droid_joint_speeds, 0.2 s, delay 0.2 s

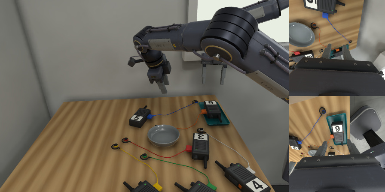R joints -34 55 -9 64 5 72 70, 510 85 140, -15 22 -97, -68 -73 -6, 65. L joints 33 42 36 64 -19 76 -148, 575 301 164, 7 -41 -91, 55 -74 38, 36. Torso joints 473. Camera -20 819 520, 73 -51 -45, -60 -80 -6

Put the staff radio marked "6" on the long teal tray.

[0.00, 0.00, 0.00, 0.00, 0.00, 0.00, 0.00, 0.41, 0.00, 0.00, 0.00, 0.00, 0.00, 0.00, 0.00, 0.67, 0.000]
